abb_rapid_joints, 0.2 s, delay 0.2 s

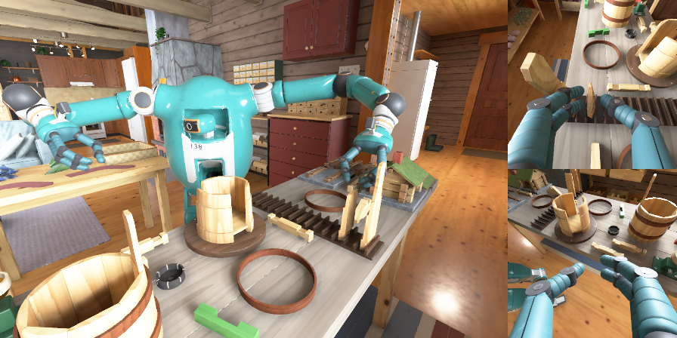R joints 20 79 2 113 115 -65 50, 426 -277 207, 31 70 -64, 91 -41 0, 23, tips 0 -20 146, 12 19 147, -12 20 147. L joints 76 89 -78 83 -38 48 -154, 556 368 161, 42 -58 -70, -81 -58 0, 23, tips 0 20 145, 12 -20 147, -12 -19 147. Torso joints 479. Base. Camera 1045 46 364, -94 14 -31, 15 99 -1
T_ROB_R: MoveAbsJ [19.6,79.4,2.3,113.1,115.5,-64.9,50.0], vmax, fine, tool0;
T_ROB_R: g_MoveTo 22.8;
T_ROB_R: Set_thumb [0.0,-20.4,145.6];
T_ROB_R: Set_index [11.5,19.4,146.7];
T_ROB_R: Set_middle [-11.5,19.5,146.8];
T_ROB_L: MoveAbsJ [76.1,88.7,-77.6,83.2,-37.5,48.2,-154.1], vmax, fine, tool0;
T_ROB_L: g_MoveTo 22.8;
T_ROB_L: Set_thumb [0.0,20.4,145.4];
T_ROB_L: Set_index [11.5,-19.8,147.0];
T_ROB_L: Set_middle [-11.5,-19.3,146.9];
Set_torso [479.0];
Set_base [0.0,0.0,0.0];

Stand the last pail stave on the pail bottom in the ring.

T_ROB_R: MoveAbsJ [19.6,79.4,2.4,113.2,115.5,-64.9,50.0], vmax, fine, tool0;
T_ROB_R: g_MoveTo 22.9;
T_ROB_R: Set_thumb [0.0,-20.3,145.7];
T_ROB_R: Set_index [11.5,20.1,146.4];
T_ROB_R: Set_middle [-11.5,19.6,146.9];
T_ROB_L: MoveAbsJ [73.5,85.3,-77.6,82.1,-38.2,44.8,-155.5], vmax, fine, tool0;
T_ROB_L: g_MoveTo 14.2;
T_ROB_L: Set_thumb [0.0,15.9,145.4];
T_ROB_L: Set_index [11.5,-14.3,147.0];
T_ROB_L: Set_middle [-11.5,-13.7,146.9];
Set_base [0.0,0.1,0.0];
